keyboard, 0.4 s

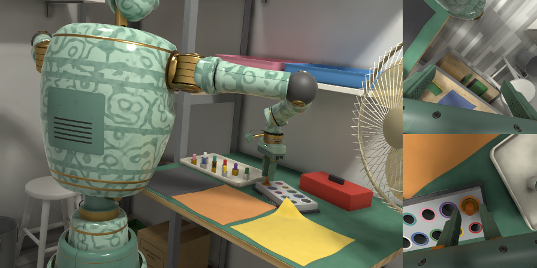R 270 453 1422, -1 100 1, -36 -2 93, 31. L -323 286 1632, 0 100 0, -95 0 33, 110. Base. Camera 519, 2 22 97, 100 -8 0

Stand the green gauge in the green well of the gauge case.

R> a1 r11
